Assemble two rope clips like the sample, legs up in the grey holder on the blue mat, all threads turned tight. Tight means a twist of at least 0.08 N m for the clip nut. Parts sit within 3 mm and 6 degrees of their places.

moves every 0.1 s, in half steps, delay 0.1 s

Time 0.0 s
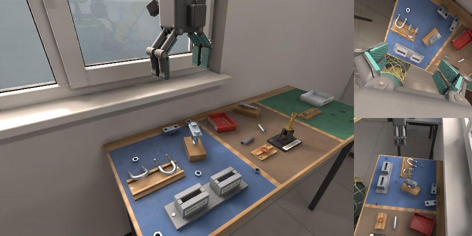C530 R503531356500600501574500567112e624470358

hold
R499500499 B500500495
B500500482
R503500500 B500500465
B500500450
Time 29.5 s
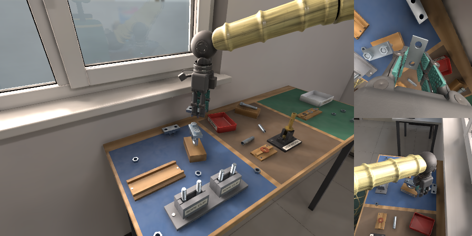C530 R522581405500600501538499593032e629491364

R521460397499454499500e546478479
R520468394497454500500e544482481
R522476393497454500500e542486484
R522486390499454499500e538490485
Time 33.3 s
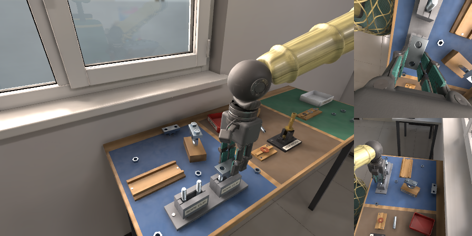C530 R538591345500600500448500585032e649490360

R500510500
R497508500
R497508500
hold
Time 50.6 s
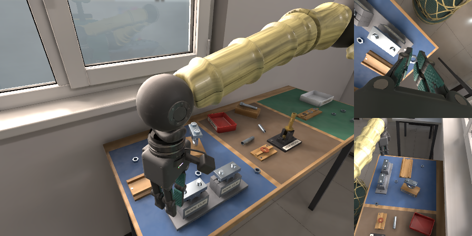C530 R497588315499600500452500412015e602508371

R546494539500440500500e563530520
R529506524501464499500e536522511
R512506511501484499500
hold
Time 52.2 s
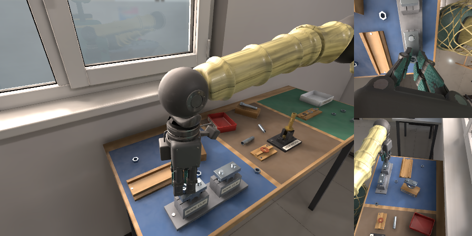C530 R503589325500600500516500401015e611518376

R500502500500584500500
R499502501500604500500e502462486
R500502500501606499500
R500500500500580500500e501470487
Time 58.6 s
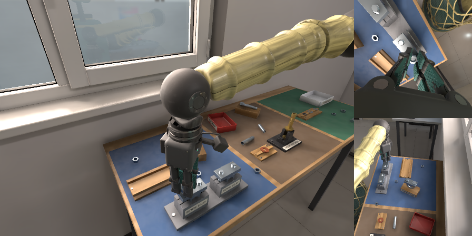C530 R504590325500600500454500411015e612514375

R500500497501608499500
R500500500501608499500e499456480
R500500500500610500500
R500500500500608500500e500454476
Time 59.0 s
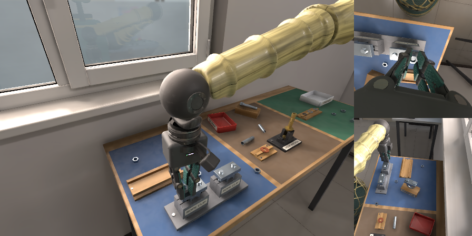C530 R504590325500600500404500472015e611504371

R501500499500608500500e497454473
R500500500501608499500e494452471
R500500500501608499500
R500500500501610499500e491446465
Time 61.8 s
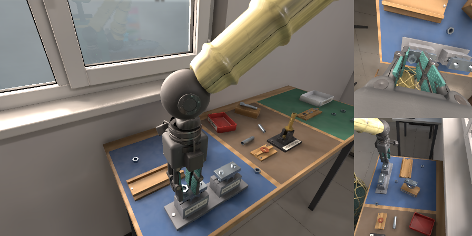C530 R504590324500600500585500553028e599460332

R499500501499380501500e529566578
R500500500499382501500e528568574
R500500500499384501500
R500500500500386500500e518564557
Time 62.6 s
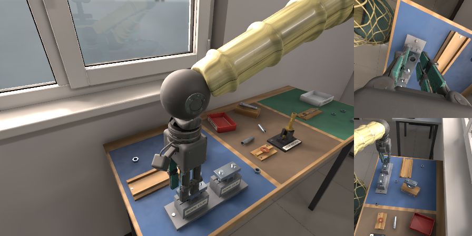C530 R504590325500600500434500575028e609487360

R500500500500392500500
R500500500500392500500e504552531
R499500499500392500500
R500502500499392501500e503552527
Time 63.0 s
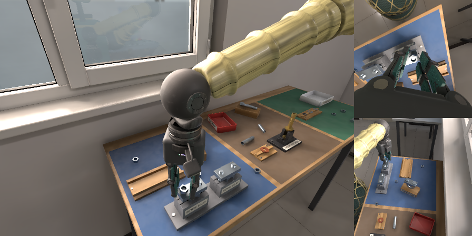C530 R504590325500600500400500505028e611498368

R500500500499390501500e504552525
R500500500500390500500e501550523
R499500499500392500500
R499500499500392500500e498542517
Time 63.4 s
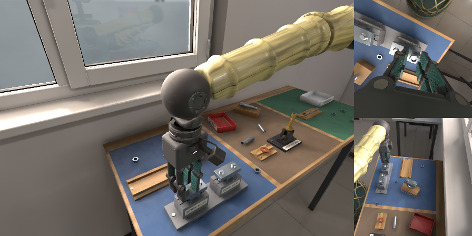C530 R504590325500600500428500431028e612509373

R500500500500392500500
R500502500500392500500e501542517
R500500500500392500481
R499500499500448500500e500522508
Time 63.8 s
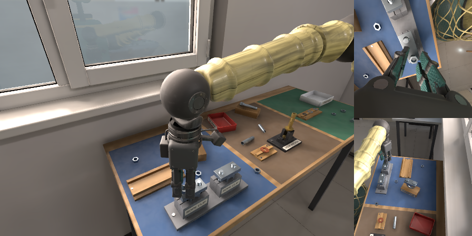C530 R504590325500600500500500400028e612517376

R500500500500534500500
R500500500500590500500e501472490
R501500499500608500500
R499500499500610500500e501460484
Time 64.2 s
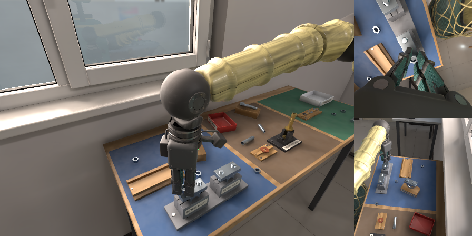C530 R504590325500600500473500404015e612517376

R499500499500610500504
R500500500499608499500e498460482
R501500499500608500500e501460482
R501500499501608499500
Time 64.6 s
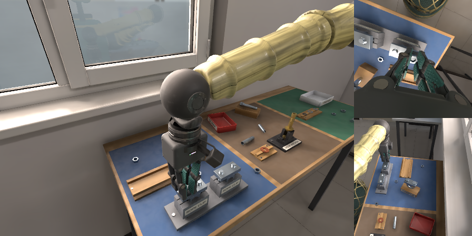C530 R504590325500600500412500453015e612508372

R501500499501608499500e493454475
R500500500501608499500
R500500500500610500500e496452472
R500500500500608500500
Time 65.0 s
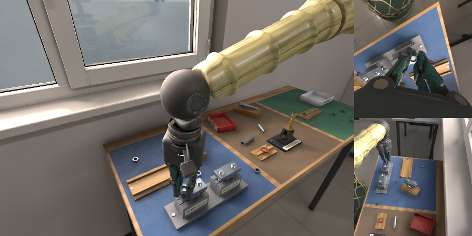C530 R504590325500600500405500532015e611497367

R500500500500608500500e493450466
R500500500501612499500
R500500500501614499500e487444458
R499500499500614500500
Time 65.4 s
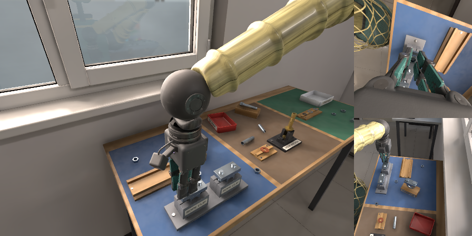C530 R504590325500600500459500591015e609486359

R500500500500614500500e485440448
R501500499500616500500e482438443
R501500499501618499500e477436436
R500500500501620499500
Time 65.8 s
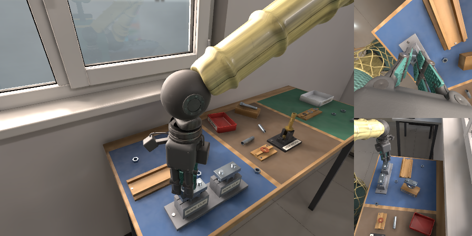C530 R504590324500600500542500591015e606473348

R500500500501620499500e468438422
R500500500501620499500
R500500500500618500500e462444414
R500500500500618500500
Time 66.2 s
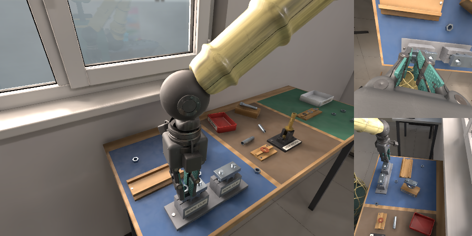C530 R504590324500600500597500525015e599459332

R500500500501604499500e461458418
R500500500501560499500
R500500500500520500500
hold
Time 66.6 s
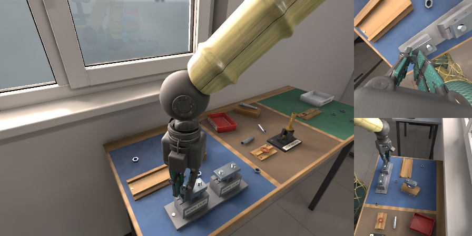C530 R504591324500600500594500466015e591451316

hold
hold
hold
hold
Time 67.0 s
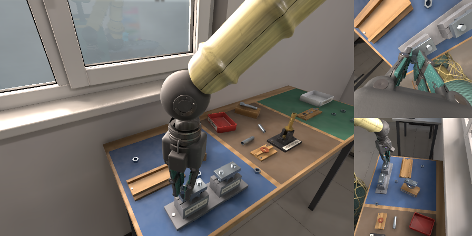C530 R504591324500600500594500466015e591451316

hold
R499502499500450500513
R500502497500402500500e535540580
R501502501499382501500
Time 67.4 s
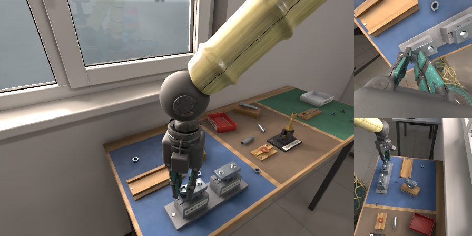C530 R504591324500600500599500490027e593452319

R500500503499380501500e541560594
R499500499500380500500
R499500499500382500500e532566581
R500500500500382500500
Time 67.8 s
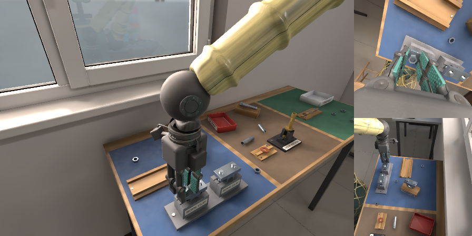C530 R504591324500600501571500571028e601464338

R501500501499382501500e526570572
R499500499499384501500
R499502499500386500500e515566557
R500500500500386500500
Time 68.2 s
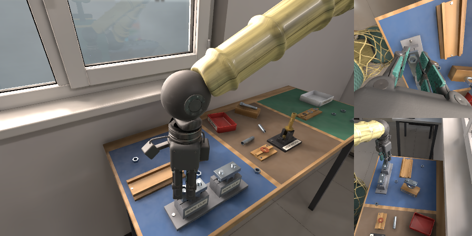C530 R504591324499600500492500600028e607478353

R500500500500386500500e513562545
R500500500500388500500
R500502500500390500500e507556536
R499500499499392501500
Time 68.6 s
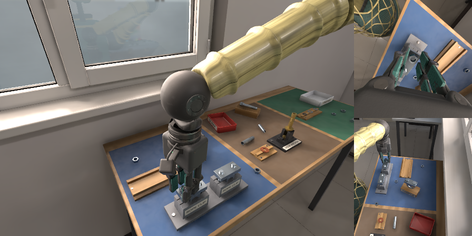C530 R504591325500600500420500561028e610491363

R500500500497392500500e504554531
R500500500500392500500
R499500499500392500500e501550525
R500500497500390500500
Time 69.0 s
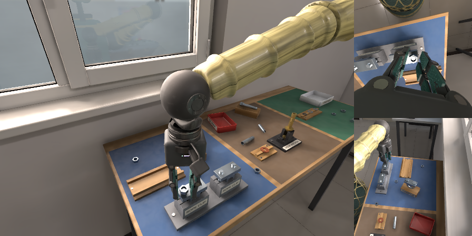C530 R504591325500600500401500485028e611502369

R500502500499390501500e502548521
R500500500499392501500e502548521
R500500500500392500500
R500500500500392500500e497542516
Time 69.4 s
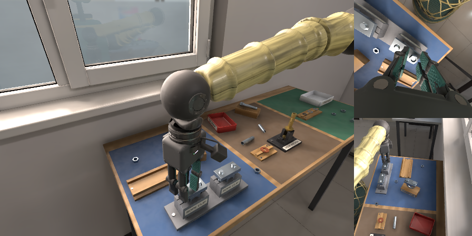C530 R504591325500600500443500418028e612512374

R499500499500394500500
R500502500500396500500e501538514
R500500500500442500481
R500500500500524500500
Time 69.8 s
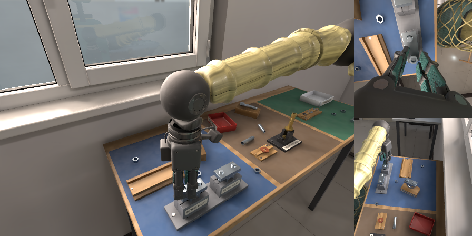C530 R504591325500600500514500401028e611520377

R499498499500582500500e501470490
R500498497500604500500e501466487
R500500500500608500500e502462486
R500500500501610499500e499458483
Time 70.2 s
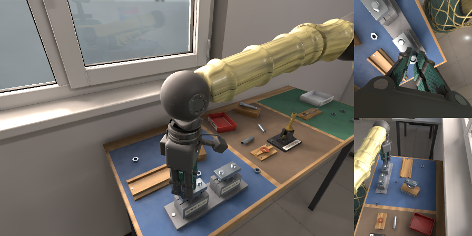C530 R504591325500600500458500409015e612516376

R499500499501610499500
R499500499500608500500e499456480
R501500499500608500500e501460482
R501498499500608500500
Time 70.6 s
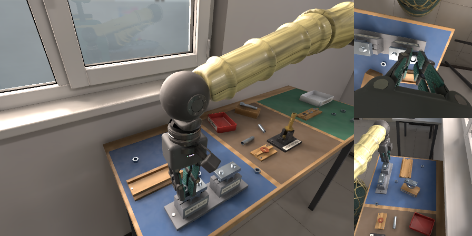C530 R504591325500600500405500468015e611507372

R500500500500610500500e497452476
R500500500501610499500e497454476
R500500500501608499500
R499500499501608499500e491448468
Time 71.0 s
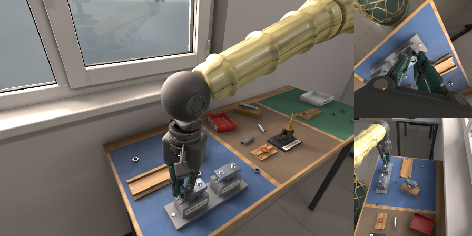C530 R504591325500600500412500547015e611497367

R500500497500612500500
R500498500500614500500e492444461
R500498500500614500500
R500500500501614499500e485442451
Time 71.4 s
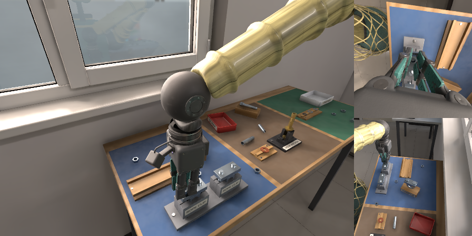C530 R504591324500600500475500597015e609485359

R501500499501616499500
R501500499500618500500e479438440
R500500500500618500500
R500498500499618499500e471438428
